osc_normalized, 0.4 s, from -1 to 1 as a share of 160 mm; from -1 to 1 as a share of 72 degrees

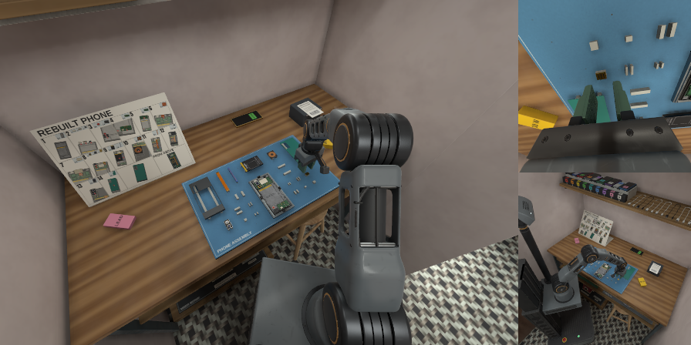R 558 81 54, 0 0 -100, -65 76 0, 28. Base. Head 10 53. Camera 14 179 696, 60 10 -80, 17 -99 0

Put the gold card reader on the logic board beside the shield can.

[0.006, -0.012, -0.004, 0.000, 0.000, 0.000, 0.40, 0.000, 0.000, 0.000, 0.000, 0.000]
